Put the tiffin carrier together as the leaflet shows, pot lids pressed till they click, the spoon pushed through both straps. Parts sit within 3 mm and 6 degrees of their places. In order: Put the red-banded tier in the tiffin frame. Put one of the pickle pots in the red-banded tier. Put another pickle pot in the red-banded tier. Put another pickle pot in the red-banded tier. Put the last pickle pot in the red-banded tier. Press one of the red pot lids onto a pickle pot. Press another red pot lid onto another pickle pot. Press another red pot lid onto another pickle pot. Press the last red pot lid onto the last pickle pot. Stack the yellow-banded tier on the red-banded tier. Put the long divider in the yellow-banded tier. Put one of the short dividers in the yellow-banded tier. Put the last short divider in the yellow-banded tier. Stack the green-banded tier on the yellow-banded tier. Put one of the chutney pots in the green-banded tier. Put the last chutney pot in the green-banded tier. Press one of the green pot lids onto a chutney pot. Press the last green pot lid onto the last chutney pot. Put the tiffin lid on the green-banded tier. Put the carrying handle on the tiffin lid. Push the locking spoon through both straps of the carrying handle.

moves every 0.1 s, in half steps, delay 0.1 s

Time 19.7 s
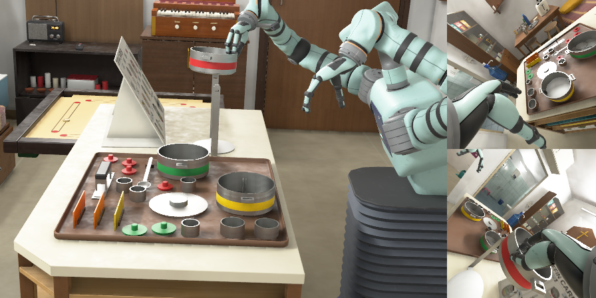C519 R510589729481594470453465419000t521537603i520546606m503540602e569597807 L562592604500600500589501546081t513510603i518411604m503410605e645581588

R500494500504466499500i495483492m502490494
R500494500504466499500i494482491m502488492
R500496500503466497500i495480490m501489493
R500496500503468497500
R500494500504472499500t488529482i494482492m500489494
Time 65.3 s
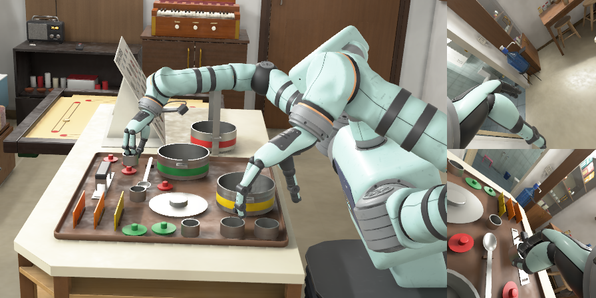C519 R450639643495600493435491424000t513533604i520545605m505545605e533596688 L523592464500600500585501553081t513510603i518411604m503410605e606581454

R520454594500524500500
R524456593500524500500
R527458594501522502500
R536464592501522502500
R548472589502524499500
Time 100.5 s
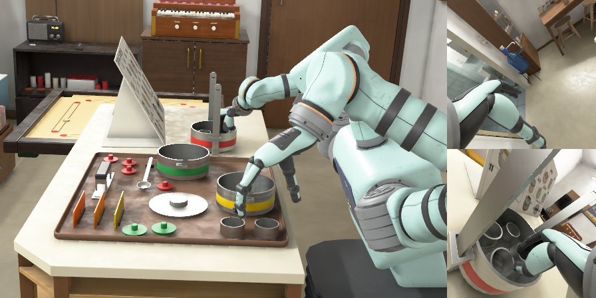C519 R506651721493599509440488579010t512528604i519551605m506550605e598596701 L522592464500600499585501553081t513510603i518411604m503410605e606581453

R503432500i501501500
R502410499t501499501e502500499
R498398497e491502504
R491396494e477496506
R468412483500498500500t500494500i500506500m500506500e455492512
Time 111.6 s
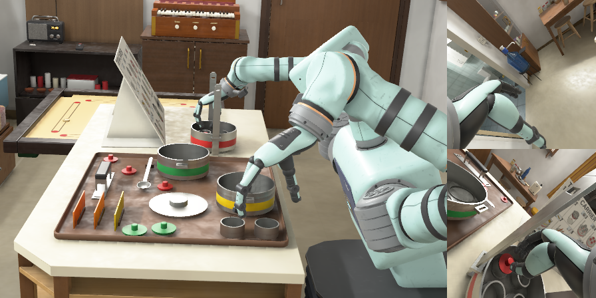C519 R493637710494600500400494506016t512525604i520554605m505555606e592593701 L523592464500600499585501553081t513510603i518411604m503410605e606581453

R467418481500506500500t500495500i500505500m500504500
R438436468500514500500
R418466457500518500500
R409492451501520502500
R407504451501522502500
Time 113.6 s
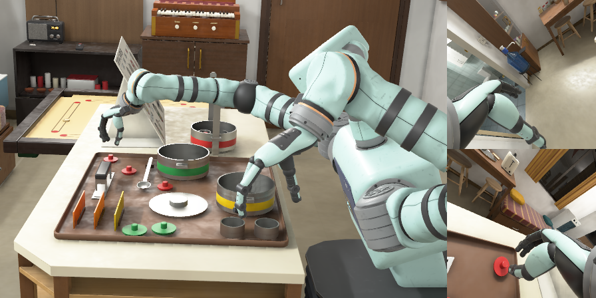C519 R428642672494600504416493553026t512520604i520559605m505559606e522608681 L523592464500600499585501553081t513510603i518411604m503410605e606581454

hold
hold
hold
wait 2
R503516500
R502534503
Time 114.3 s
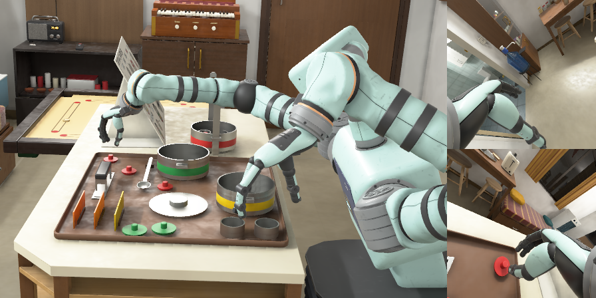C519 R428642672494600504416493553026t512520604i520559605m505559606e522608681 L522592464500600500585501553081t513510603i518411604m503410605e606581454

R502538503
R503534500t500503500i500498500m500497500
R503526500t500506500i500495500m500494500
R503516500
R502508499t500505500i500495500m500494500
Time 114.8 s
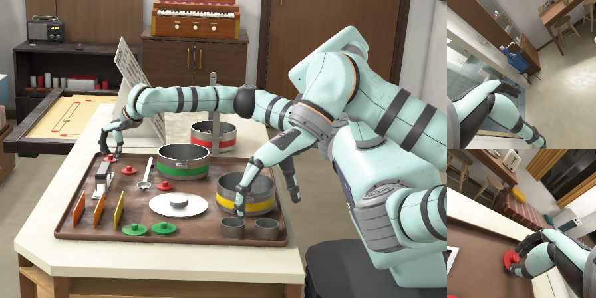C519 R428652673494600504416493553019t512524604i520556605m505555606e522612682 L522592464500600500585501553081t513510603i518411604m503410605e606581454

Rt500504500i500495500m500494500
Rt500504500i500495500m500494500
Rt500504500i500495500m500494499
R503500500t500505500i500499500m500499499
Rt500504500
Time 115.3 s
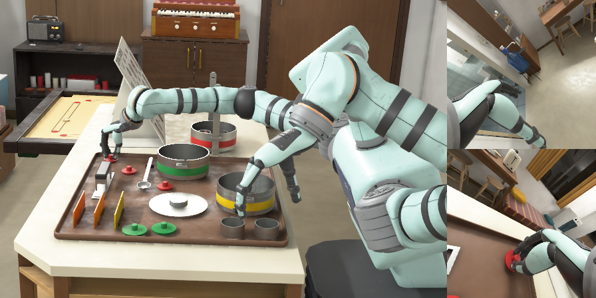C519 R428653673494600504416493553009t512528605i521550606m505548606e522612682 L523592464500600500585501553081t513510603i518411604m503410605e606581454

Rt501506498i499497499m500496498
Rt501510496i498493498m500493497
Rt501513495i498491497m500491496
Rm500492497
R503496500
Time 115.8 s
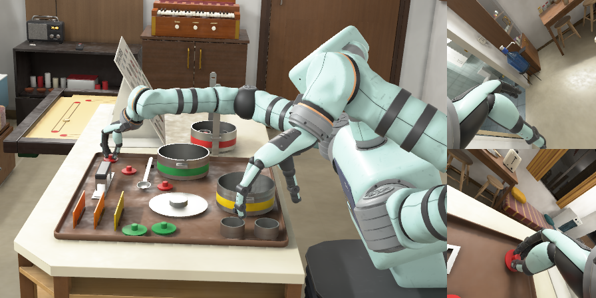C519 R428653673494600504416493553006t513530604i520549605m505548605e522612682 L522592464500600500585501553081t513510603i518411604m503410605e606581454

R502474499i499493498
R502448499
R504424499
R510410503
R529412514500498500500
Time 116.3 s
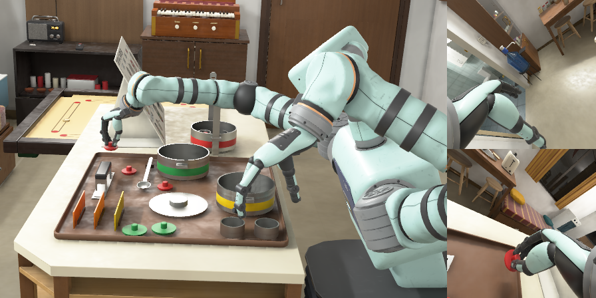C519 R428641673494600503416493553006t513530604i521549605m506547605e522609682 L522592464500600499585501553081t513510603i518411604m503410605e606581454

R553424524500492500500
R575452533500486500500
R588476541500484500500e583482554
R593490545500484500500e596480550
R596494545499484498500
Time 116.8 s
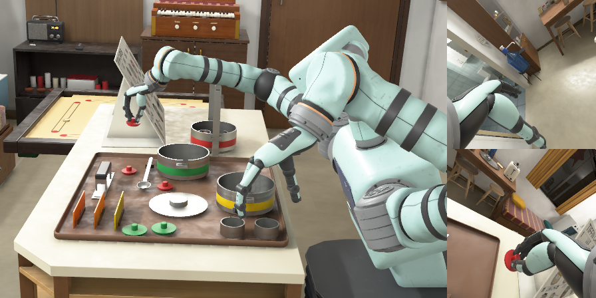C519 R445627682493600504411492544006t513530604i521549605m506547605e536602692 L523592464500600500585501553081t513510603i518411604m503410605e606581454

R597498544500484497500
R594496543499482498500
R591494549499482498500
R588492555499482498500
R583494562499476498500
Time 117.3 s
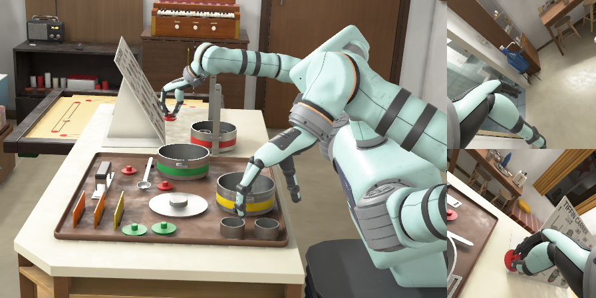C519 R469626696492600503405492529006t513530604i521549605m506547605e565595702 L523592464500600500585501553081t513510603i518411604m503410605e606581453

R576494566499470498500
R570494571499466498500e551500496
R565494574499464498500
R557502570500466500500
R548514561502472499500
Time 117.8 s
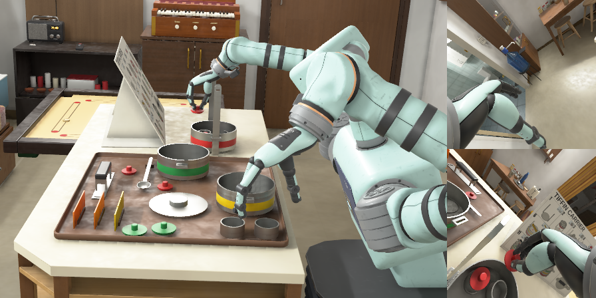C519 R487626717493600500400493500006t513530604i521549605m506547605e584592702 L522592464500600500585501553081t513510603i518411604m503410605e606581453

R529532538502484499500
R512546514
R504538502
R503522498
R503508498
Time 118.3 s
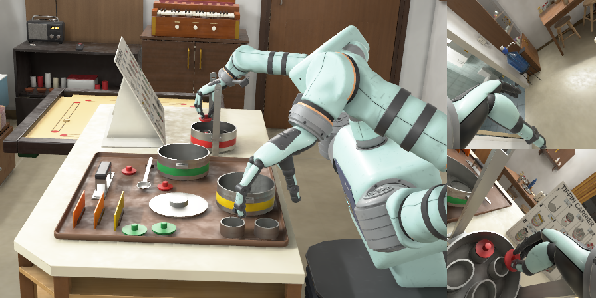C519 R491635724493600500401493490006t513530604i521549605m506547605e586594703 L522592464500600499585501553081t513510603i518411604m503410605e606581453

hold
hold
hold
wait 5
R498514501501500494500
R496530501501500492500
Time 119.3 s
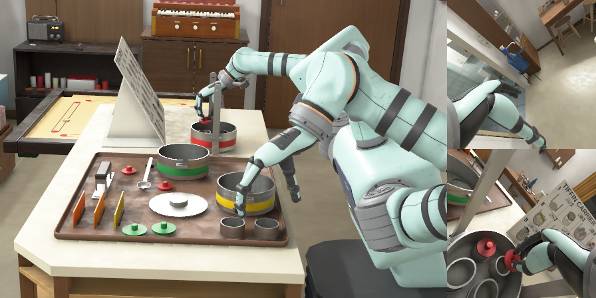C519 R492637724493600500401493490006t513530604i521549605m506547605e586594703 L523592464500600499585501553081t513510603i518411604m503410605e606581453

R497530500
R502520499
R504514499
R502510499
R502508499
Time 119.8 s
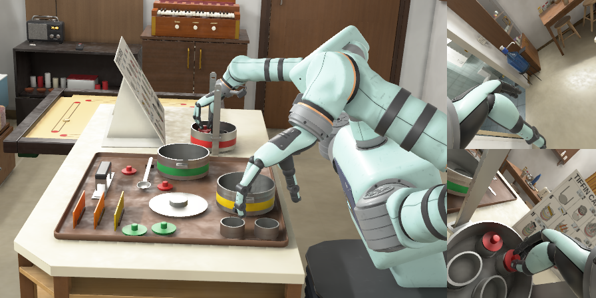C519 R491644724497600501401497490006t513530604i521549605m506547605e584594703 L523592464500600499585501553081t513510603i518411604m503410605e606581453

R502510499m499494497
R502512499
R502514499
R501514502
R501514502
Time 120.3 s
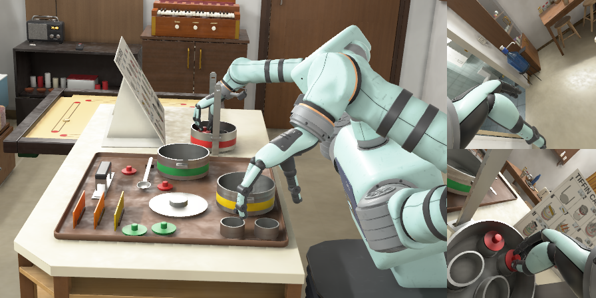C519 R491645724496600501401496490005t512530604i520549605m505547605e583594703 L523592463500600500585501553081t513510603i518411604m503410605e606581453

hold
hold
R500506500
R500500500t501509497i499495498m500495498
R501498502t500503499i500498499m500498499
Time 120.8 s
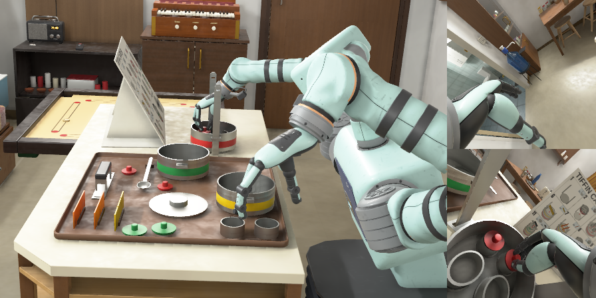C519 R491645724497600501401497490005t512530604i520549606m505548605e583594703 L523592464500600500585500553081t513510603i518411604m503410605e606581453

Rt500499500i500501500m500501500
R502498499i500502500m500502500
Rt500498500i500502500m500503500
Rt500498500i500503500m500503500
Rt500496500i500504500m500505500
